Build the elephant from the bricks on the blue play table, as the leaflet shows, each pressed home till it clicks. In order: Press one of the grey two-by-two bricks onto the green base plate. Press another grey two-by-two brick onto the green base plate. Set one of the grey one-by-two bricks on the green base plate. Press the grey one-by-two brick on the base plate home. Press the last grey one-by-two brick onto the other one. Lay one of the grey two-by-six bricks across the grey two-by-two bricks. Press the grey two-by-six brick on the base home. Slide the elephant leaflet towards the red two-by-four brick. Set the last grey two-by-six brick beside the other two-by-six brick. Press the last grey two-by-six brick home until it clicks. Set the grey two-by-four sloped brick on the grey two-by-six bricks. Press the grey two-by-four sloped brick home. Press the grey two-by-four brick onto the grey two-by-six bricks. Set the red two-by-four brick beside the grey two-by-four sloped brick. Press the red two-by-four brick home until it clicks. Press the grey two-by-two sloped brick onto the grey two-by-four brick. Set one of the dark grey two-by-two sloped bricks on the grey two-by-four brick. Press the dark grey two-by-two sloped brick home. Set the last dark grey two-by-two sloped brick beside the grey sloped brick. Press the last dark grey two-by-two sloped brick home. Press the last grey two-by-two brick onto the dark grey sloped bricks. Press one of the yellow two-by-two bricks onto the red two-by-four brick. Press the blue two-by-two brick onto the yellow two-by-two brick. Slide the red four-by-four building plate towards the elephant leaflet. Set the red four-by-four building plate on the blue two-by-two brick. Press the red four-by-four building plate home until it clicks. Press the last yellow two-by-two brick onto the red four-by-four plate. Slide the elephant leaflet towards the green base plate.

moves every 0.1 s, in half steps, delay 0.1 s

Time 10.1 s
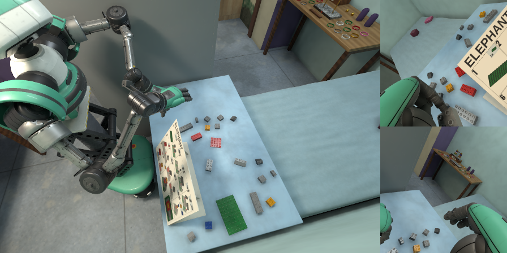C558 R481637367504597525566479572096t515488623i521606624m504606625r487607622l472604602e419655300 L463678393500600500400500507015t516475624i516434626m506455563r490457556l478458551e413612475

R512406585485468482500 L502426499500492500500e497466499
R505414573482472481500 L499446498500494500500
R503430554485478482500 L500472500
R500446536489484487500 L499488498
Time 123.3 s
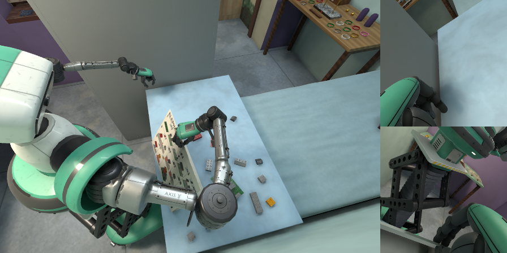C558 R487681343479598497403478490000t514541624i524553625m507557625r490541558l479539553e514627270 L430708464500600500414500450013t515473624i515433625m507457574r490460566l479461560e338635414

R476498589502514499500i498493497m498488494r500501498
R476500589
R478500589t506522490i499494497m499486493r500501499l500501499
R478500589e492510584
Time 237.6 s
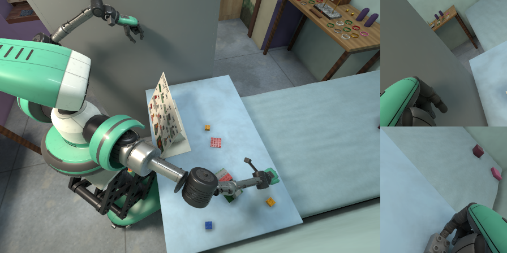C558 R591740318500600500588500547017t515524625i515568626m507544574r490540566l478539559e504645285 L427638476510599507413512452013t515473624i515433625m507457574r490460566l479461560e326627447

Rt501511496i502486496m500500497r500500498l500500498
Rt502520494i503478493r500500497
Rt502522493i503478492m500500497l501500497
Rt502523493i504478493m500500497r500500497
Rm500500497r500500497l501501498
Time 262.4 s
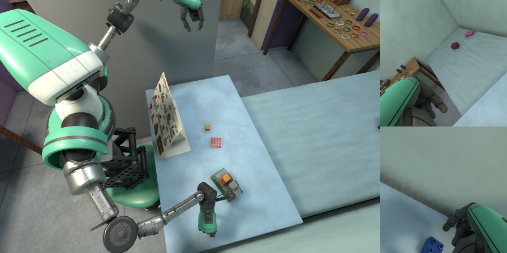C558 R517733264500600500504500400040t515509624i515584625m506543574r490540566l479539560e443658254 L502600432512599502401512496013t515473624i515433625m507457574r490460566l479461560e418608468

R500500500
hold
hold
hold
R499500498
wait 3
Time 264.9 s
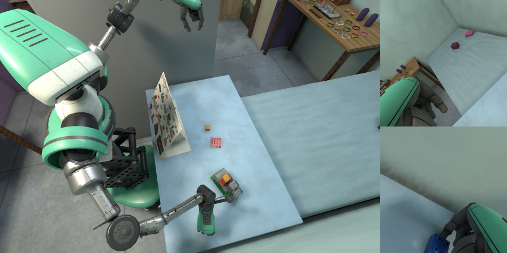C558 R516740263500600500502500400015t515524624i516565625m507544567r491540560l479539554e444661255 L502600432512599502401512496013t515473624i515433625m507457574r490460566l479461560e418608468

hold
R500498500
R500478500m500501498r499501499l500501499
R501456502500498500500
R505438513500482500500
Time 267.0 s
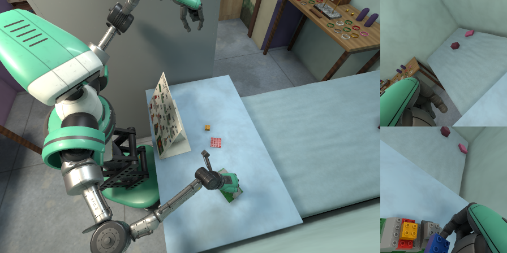C558 R536706304500600500598500519016t515524624i516565625m507545563r490542556l478541551e443651251 L502600432512599502401512496013t515473624i515433625m507457574r490460566l479461560e418608468

R523530547500450500500
R513536530502468499500
R505536513
R500524504
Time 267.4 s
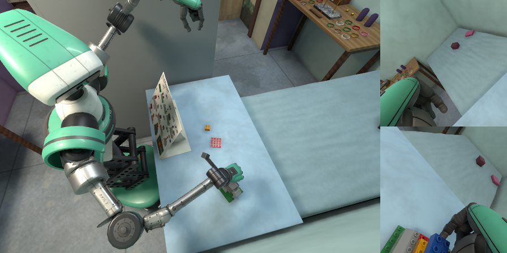C558 R541712314500600500585500552016t515524624i516565625m507545563r490542556l478541551e449655258 L502600432512599502401512496013t515473624i515433625m507457574r490460566l479461560e418608468

hold
hold
hold
R499508498500498500500
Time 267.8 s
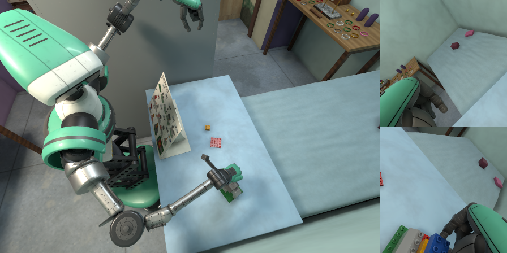C558 R541715314500600500585500553016t515524624i516565625m507545563r490542556l478541551e450656258 L502600432512599502401512496013t515473624i515433625m507457574r490460566l479461560e418608468

R499516498
R498514501500498500500
R500508500
R500506500t504522494r500501499l500501500
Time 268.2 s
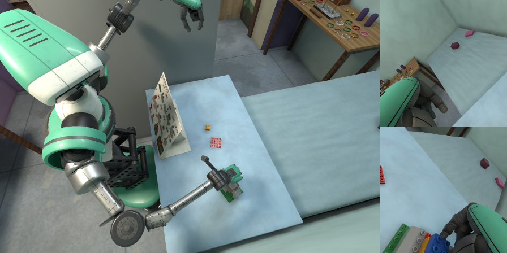C558 R541718314500600500584500554016t515524624i516565625m507545563r490542556l478541551e450657258 L502600432512599502401512496013t515473624i515433625m507457574r490460566l479461560e418608468

R500506500
R498504501
R498504501
hold
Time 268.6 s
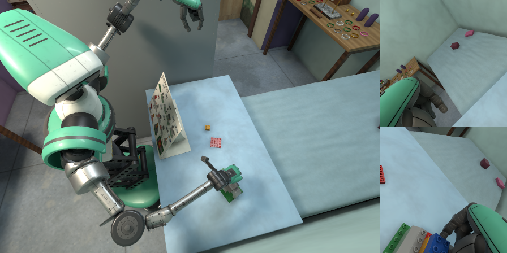C558 R541718314500600500584500554016t515524624i516565625m507545563r490543556l478542551e450657259 L502600432512599502401512496013t515473624i515433625m507457574r490460566l479461560e418608468

R500504500
R500504500500500500500
hold
hold
R500510500e503496501
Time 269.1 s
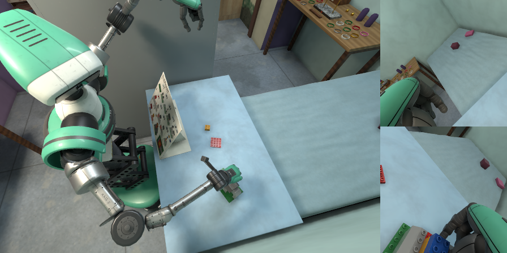C558 R541719314501600500584499554016t515524624i516565625m507545563r490543556l478542551e450658259 L502600432512599502401512496013t515473624i515433625m507457574r490460566l479461560e418608468

R500516500
R499518498
R499522498
hold
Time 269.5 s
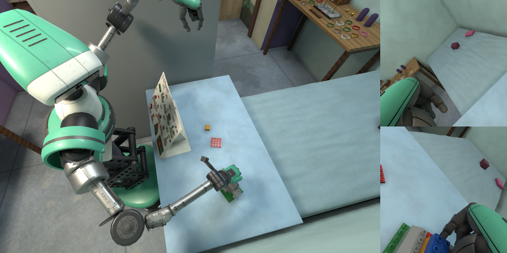C558 R541719314501600500584499554016t515524624i516565625m507545563r490543556l478542551e450657259 L502600432512599502401512496013t515473624i515433625m507457574r490460566l479461560e418608468

R500516500499500503500
hold
hold
R500510500t502517496i502485495
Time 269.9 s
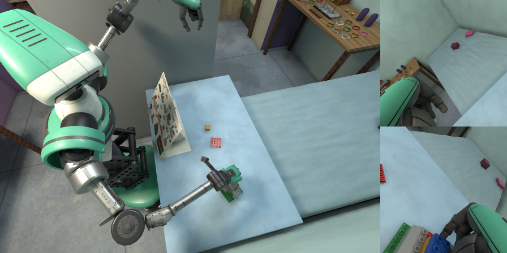C558 R541720314500600500584499555016t515524624i516564625m507545563r490543556l478542551e450657259 L502600432512599502401512496013t515473624i515433625m507457574r490460566l479461560e418608468

R500504500t501506499i501495499
R500502500500500500500t500499500i500501500
Rt500499500i500501500
R499502498t500499500i500502500
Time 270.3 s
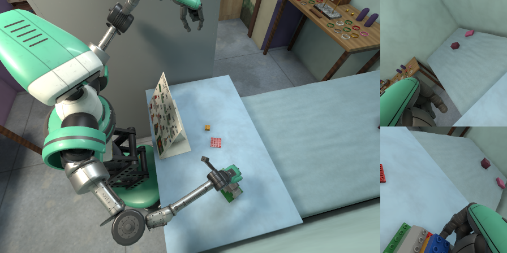C558 R541719315500600500584500555018t515523624i516565625m507545563r490543556l478542551e450657259 L502600432512599502401512496013t515473624i515433625m507457574r490460566l479461560e418608468

R500496500t500498500i500502500
R500476500t500495500i500507500m500500502r500499501l500499501
R499456510500498500500t500490500i500513500m500499506r500499502l500500503
R495458547500484500500t500486500i499517500r500498506l500499504
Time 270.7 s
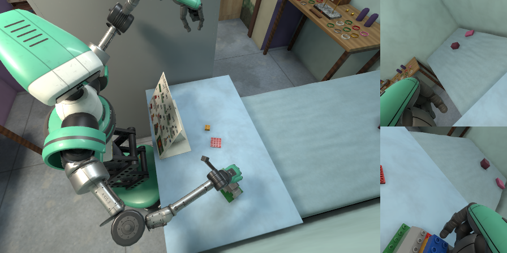C558 R541718315500600500584500555022t515520624i516569625m507545563r490543556l478542551e450657259 L502600432512599502401512496013t515473624i515433625m507457574r490460566l479461560e418608468

R489472589500468500500t500483500i499518500m500500506r500499504l501497504
R486494619500456500500i499514500m500500506l501498505
R485514626500452500500i500508500r500498503l500500503e545518562
R485530629500450500500r500498503l500501503
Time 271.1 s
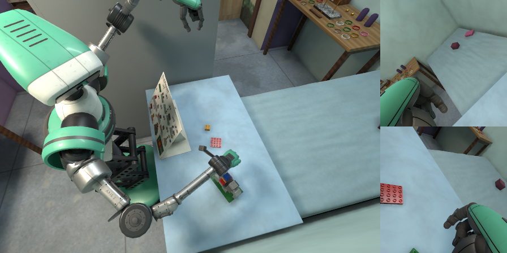C558 R539713333500600500569500573051t515502624i515591625m507544572r490541561l478539557e455658264 L502600432512599502401512496013t515473624i515433625m507457574r490460566l479461560e418608468

R484540625502450499500r500499503l500500502
R482554621502450499500m500500501r500500502
R484560613502450499500
R486558600500454500500r500501502
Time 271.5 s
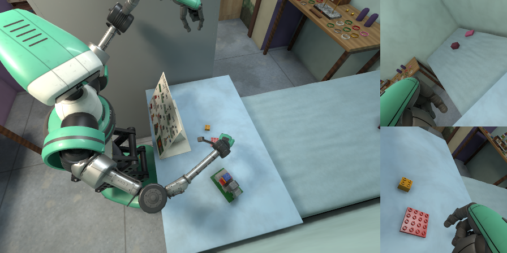C558 R537722358500600501539499592053t515500624i515593625m507543574r490539564l478539559e464664281 L502600432512599502401512496013t515473624i515433625m507457574r490460566l479461560e418608468

R488554583500462500500l501500500
R491546556500474500500
R495536531502484499500
R500520512
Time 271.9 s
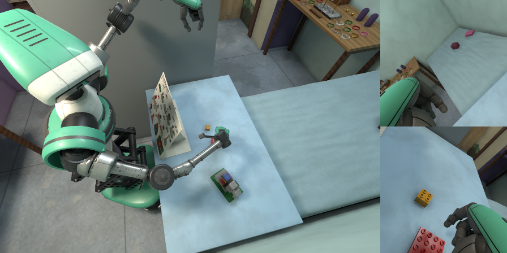C558 R535733374499600500516500599053t515500624i515593625m507544574r490540566l479539559e468670300 L502600432512599502401512496013t515473624i515433625m507457574r490460566l479461560e418608468

hold
R500500500
hold
R499502498t500503500i500498500
R498514497t500507501i500494501m500500499
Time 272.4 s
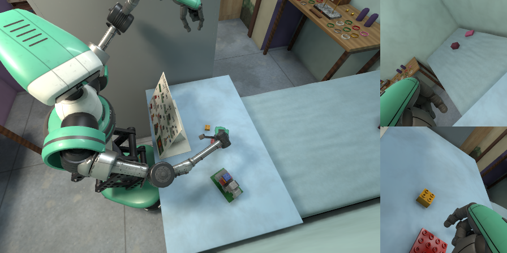C558 R535734375500600501514499599053t515500624i515593625m507544574r490540566l479539559e468671303 L502600432512599502401512496013t515473624i515433625m507457574r490460566l479461560e418608468

R499526494t500502500i500498500m499500500
R497532495t500508500i500493500m500500499r500500499
R498528497499500498500t501515500i501486500m500500497r500500497l500500497
R500518500t500498500i500502500m500500501r499500500l500499500
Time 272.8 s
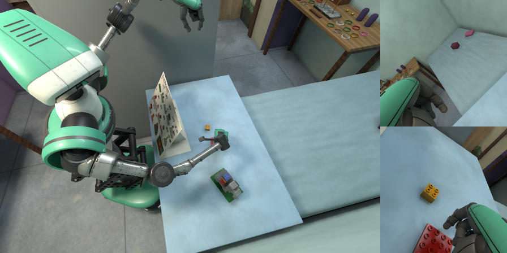C558 R534740374500600501514499599043t515507625i515586626m506544574r490540566l479539559e467673304 L502600432512599502401512496013t515473624i515433625m507457574r490460566l479461560e418608468

R500510500m500500501r500500501
Rt499490499i499510499l500500502
Rt500496499i500504499r500500501
hold
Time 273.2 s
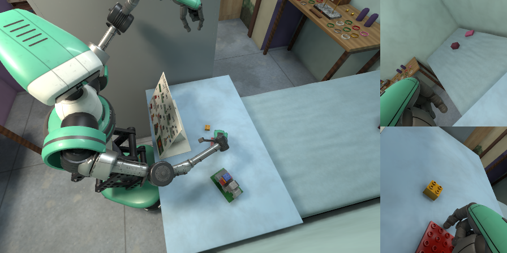C558 R534742374500600501514499599049t515503624i515590625m506543574r490540566l479539559e467674305 L502600432512599502401512496013t515473624i515433625m507457574r490460566l479461560e418608468

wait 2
R500500500i500499500
Rt500507500i500494500
hold
Rt500503500i500498500
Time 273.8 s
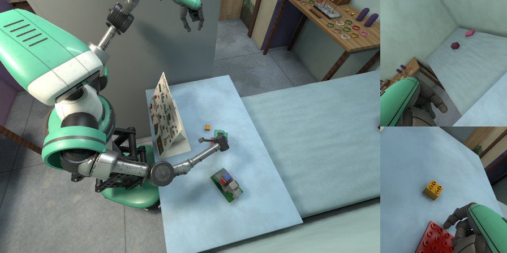C558 R535742374500600501514499599045t515506624i515588625m506543574r490540566l479539560e467674305 L502600432512599502401512496013t515473624i515433625m507457574r490460566l479461560e418608468

Rt500506500i500494500m500500499r500500499l500500499
R492500493t500507500i500493500m500500497r500500497l500500497e501494486
R479500480500498500500l501500497e496496461
R461500460500494500500t500506500i500494500m500500497r500500497
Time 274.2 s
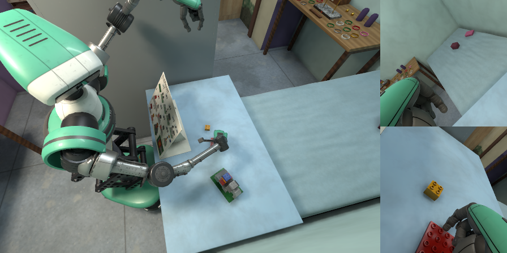C558 R534742373501600501514499599039t515510624i515584625m506544572r490540564l478539558e467673304 L502600432512599502401512496013t515473624i515433625m507457574r490460566l479461560e418608468

R444502447501492502500m500500497r500500497l501501498
R434500439501490502500m500500497l500500498
R430500434501490502500t501504500i501496500m500500497r500501498l500501498
R428502431498490501500t501503500i501497500m500500499
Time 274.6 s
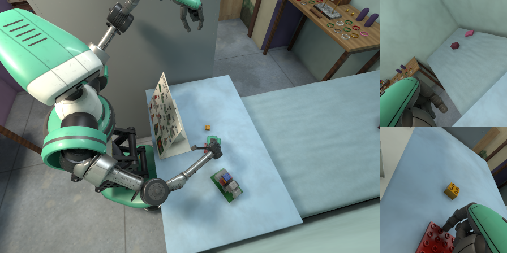C558 R522742362501600501508499600038t514511624i515583625m506544569r490540561l479540555e462674288 L502600432512599502401512496013t515473624i515433625m507457574r490460566l479461560e418608468

R428502431498488501500t501502500m500500501r500501500l500500501
R427502434499488503500t500501500i500498500m500500502r500500501e460480424
R425500437501490502500m500500503r500500502l500499502
R423500438501490502500i500498500r500500502
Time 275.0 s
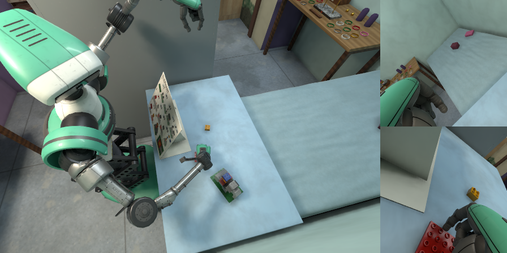C558 R507742349500600501500499600039t515510624i515584625m506544569r490541561l478540556e454672271 L502600432512599502401512496013t515473624i515433625m507457574r490460566l479461560e418608468

R421500439499488503500m500500502r500500502l501500502
R420500442499488503500t500503500i500497500
R420500445500490500500
R419500448500490500500t501503500l500500499
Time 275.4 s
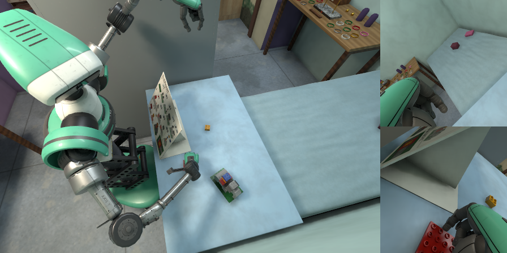C558 R491742337500600501493499600039t515510624i515584625m506544571r490541564l479540558e444666257 L502600432512599502401512496013t515473624i515433625m507457574r490460566l479461560e418608468

R417500449501490502500m500500499r500500499
R417500449499488503500
R417498449498488501500t500502500
R421498451500490500500i501498500m500500501l500500501
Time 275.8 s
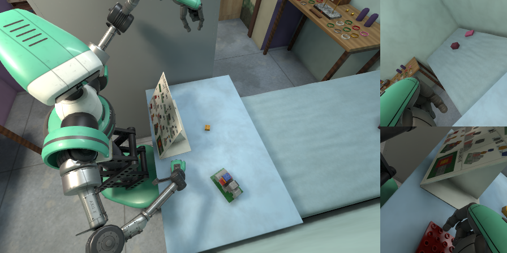C558 R474742327500600501485499599039t515510624i515584625m506544571r490541563l479540557e434657248 L502600432512599502401512496013t515473624i515433625m507457574r490460566l479461560e418608468

R428500456501492502500r500500501
R441500462501492502500t500501500
R453500471498494501500m500500501
R471500482498496501500r500500501
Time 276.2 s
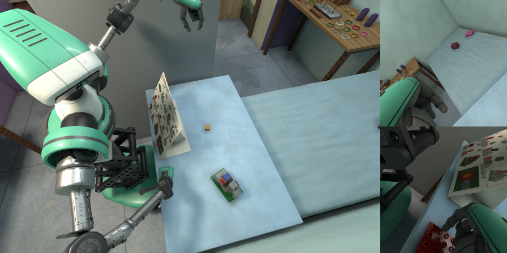C558 R460741319500600501479499598038t515511624i515583625m506544572r490540564l479540558e425647242 L502600432512599502401512496013t515473624i515433625m507457574r490460566l479461560e418608468

R487500494i499500500
R496500498l500500501
hold
Rm500500501
R497500499
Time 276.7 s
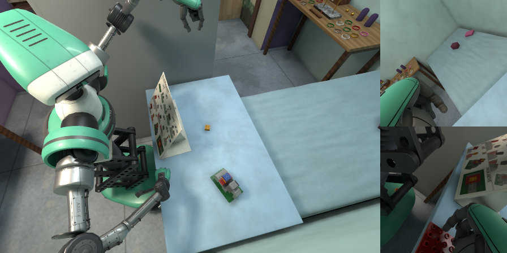C558 R457741317500600500478499598038t515511624i514583625m506544572r490540564l478540558e424644242 L502600432512599502401512496013t515473624i515433625m507457574r490460566l479461560e418608468

R492500498
R487500498
R486500496i501499500r500500501
R486500496
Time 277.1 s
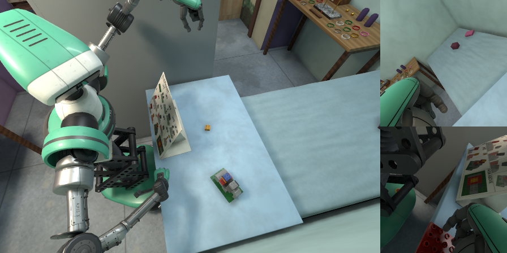C558 R456741317500600500479499598038t515511624i514583625m506543573r490540564l478540559e423644241 L502600432512599502401512496013t515473624i515433625m507457574r490460566l479461560e418608468

R486500496
R489500497
hold
hold
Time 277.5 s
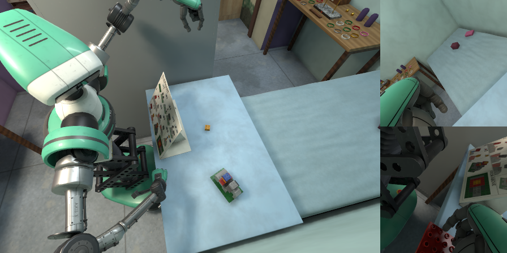C558 R453741316500600500479500598038t515511624i515583625m506543573r490540565l478540559e422642241 L502600432512599502401512496013t515473624i515433625m507457574r490460566l479461560e418608468

hold
hold
hold
R501500502
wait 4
Rt499500500
Rt500499500i500501500
Rt500498500i500502500
Rt500497500i500503500
Rt500496500i500504500
Rt500495500i500505500
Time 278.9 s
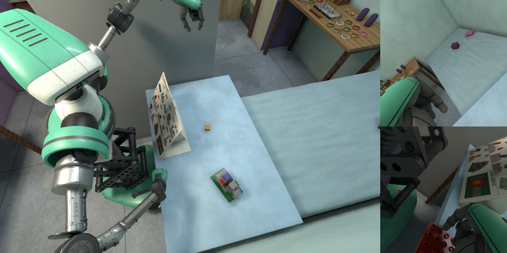C558 R453742316500600500478499598041t515508624i515585625m506543573r490540565l478540559e422642241 L502600432512599502401512496013t515473624i515433625m507457574r490460566l479461560e418608468

Rm500500501l500500501
Rr500500501
hold
R493500500
R482500497
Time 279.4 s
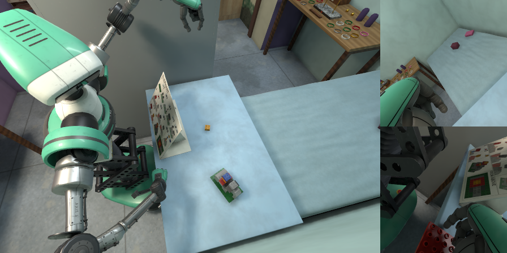C558 R453742316500600500479499598048t515504624i515590625m506543574r490540566l478540560e422642241 L502600432512599502401512496013t515473624i515433625m507457574r490460566l479461560e418608468

R474500494500498500500
R472502495
R477506497
R489510497
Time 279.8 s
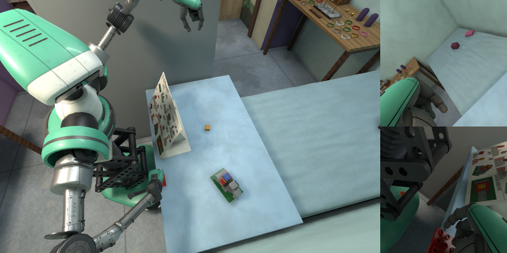C558 R448742316500600500478499597048t515504624i515590625m506543574r490540566l478540560e421640241 L502600432512599502401512496013t515473624i515433625m507457574r490460566l479461560e418608468

hold
R500504500
hold
R500500500
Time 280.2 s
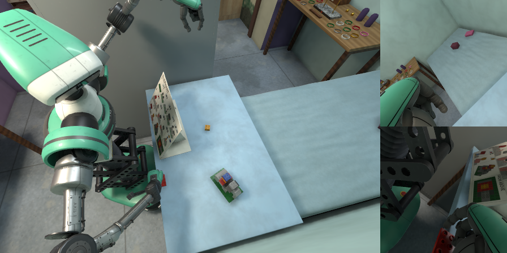C558 R447743315500600501478499597048t515504624i515590625m506543574r490540566l478540560e421640241 L502600432512599502401512496013t515473624i515433625m507457574r490460566l479461560e418608468

hold
Rt500505500i500494500
hold
Rt500505500i500494500
Rt500505500i500494500
Rt500505500
Rt501516499i501485499m500500498r500500498l501500498
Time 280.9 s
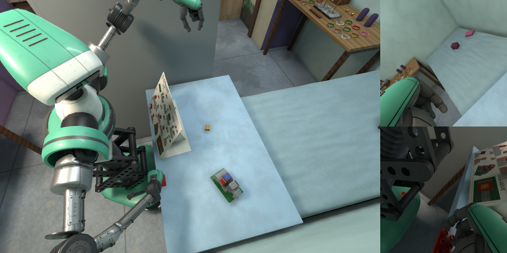C558 R447743315500600501478499597041t515508624i515584625m506543574r490540566l478540560e421640241 L502600432512599502401512496013t515473624i515433625m507457574r490460566l479461560e418608468

Rt501526497i502475497m500500497r500500497
Rt502528496i503472495m500500497l501500497
Rt502529495i503471494m500500497r500500497
Rm500500497r500500497l501500498
Rm500500497l500500498
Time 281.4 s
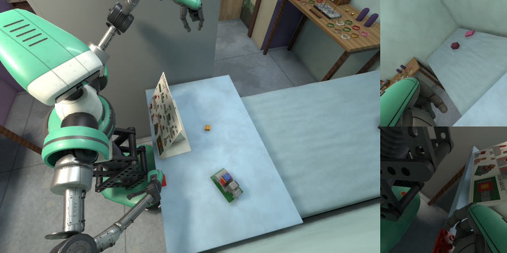C558 R447743315500600501478499597038t515510624i516582625m506544571r490540563l479540557e421640241 L502600432512599502401512496013t515473624i515433625m507457574r490460566l479461560e418608468

Rt502529495m500500497r500500497l500500498
hold
Ri502472495m500500497r499500497l500501498
Rt503527496i502473495m500500497l500501498
hold
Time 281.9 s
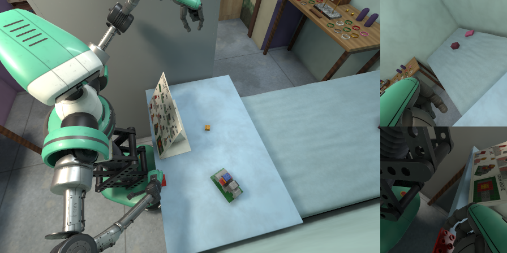C558 R447743315500600501478499597038t515510624i516582625m506544566r490540559l479540554e421640241 L502600432512599502401512496013t515473624i515433625m507457574r490460566l479461560e418608468

Rt502526496i501475496m500501498r500501498l500501498
R500488500
R500468500i502475496m500501499
R513446502500504500500t501525496r500502499
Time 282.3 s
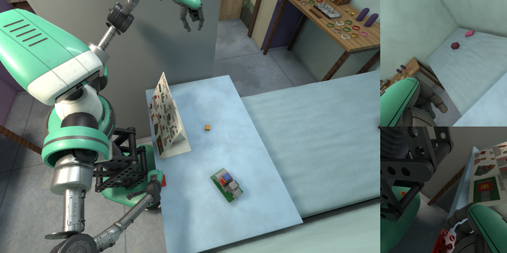C558 R447743315500600501478499597039t516510624i514582625m506544564r490541557l478541552e421640241 L502600432512599502401512496013t515473624i515433625m507457574r490460566l479461560e418608468

R533428502500514500500e475468496
R562426503500526500500
R589434506500538500500
R606446508500544500500
